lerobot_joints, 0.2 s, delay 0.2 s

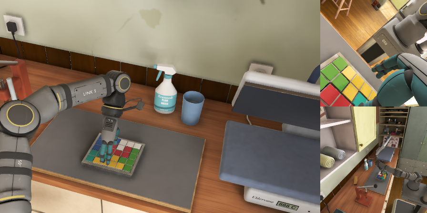R joints -36 65 -72 73 41 111 144, 458 -33 935, 3 1 -100, -100 -5 -3, 65, tips 12 2 105, 18 82 106, 3 78 106. Torso joints 536. Base. Camera -159 -302 1656, 76 16 -62, 26 -96 8
{"j1.pos": -35.8, "j2.pos": 65.3, "j3.pos": -71.5, "j4.pos": 72.8, "j5.pos": 41.2, "j6.pos": 110.6, "j7.pos": 144.5, "grip.pos": 81, "thumb_x.pos": 12.4, "thumb_y.pos": 2.2, "thumb_z.pos": 104.5, "index_x.pos": 17.7, "index_y.pos": 82.3, "index_z.pos": 106.4, "middle_x.pos": 2.9, "middle_y.pos": 78.3, "middle_z.pos": 105.6, "t1.pos": 536.4, "forward.pos": 0.0, "left.pos": 0.0, "turn_left.pos": 0.0}

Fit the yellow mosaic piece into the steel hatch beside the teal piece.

{"j1.pos": -56.4, "j2.pos": 52.9, "j3.pos": -84.9, "j4.pos": 90.5, "j5.pos": 41.8, "j6.pos": 99.6, "j7.pos": 146.4, "grip.pos": 85, "thumb_x.pos": 12.6, "thumb_y.pos": 0.2, "thumb_z.pos": 104.4, "index_x.pos": 17.8, "index_y.pos": 82.1, "index_z.pos": 105.9, "middle_x.pos": 3.0, "middle_y.pos": 78.7, "middle_z.pos": 105.6, "t1.pos": 536.4, "forward.pos": -0.1, "left.pos": -0.1, "turn_left.pos": 0.0}
